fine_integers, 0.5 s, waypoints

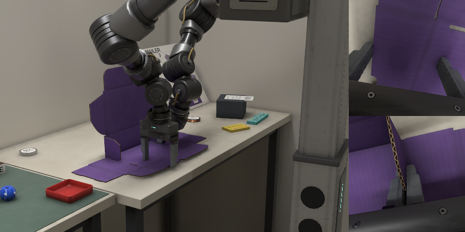R 429 -123 18, 47 -8 -88, -17 -99 0, 3. L 347 60 15, -1 0 -100, 98 -18 -1, 94. Base. Camera -332 1409 540, 41 -88 -25, -91 -42 0
42938,-12292,1795,29918,-2492,7671,286,34743,5951,1496,-24101,-20085,64,9354,0,0,0

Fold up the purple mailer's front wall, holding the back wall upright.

42967,-12201,773,29997,-2468,7464,313,35720,5854,1657,-22999,-19125,1770,9078,19,-1,-4
